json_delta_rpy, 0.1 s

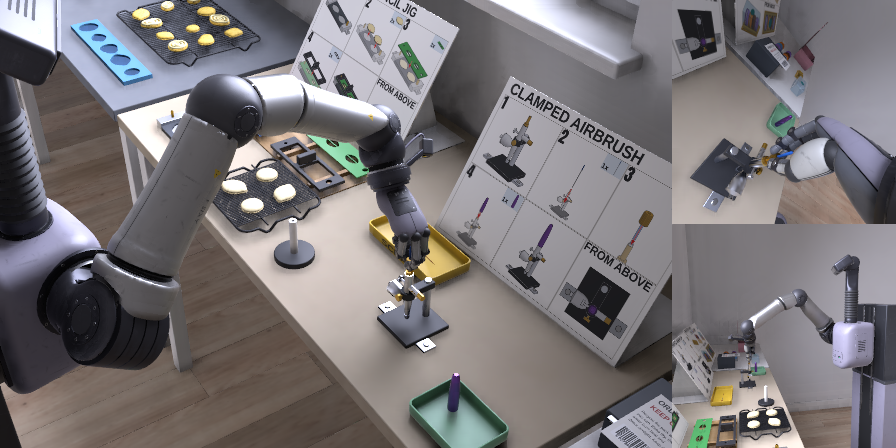R 517 -220 140, 1 0 -100, -33 -94 0, 3, tips 12 30 105, 20 45 105, 5 46 105, -8 36 47. Base. Camera -240 -892 972, 53 59 -61, 74 -68 -1

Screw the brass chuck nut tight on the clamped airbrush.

{"arm": {"position": {"x": 0.5, "y": 0.3, "z": -0.4}, "rotation": {"roll": 0.1, "pitch": 0.0, "yaw": -6.2}, "grip": 0.01, "thumb": {"thumb_x": -0.2, "thumb_y": -4.0, "thumb_z": 1.0}, "index": {"index_x": 0.2, "index_y": 1.4, "index_z": 0.8}, "middle": {"middle_x": 0.0, "middle_y": 2.0, "middle_z": 1.2}}}
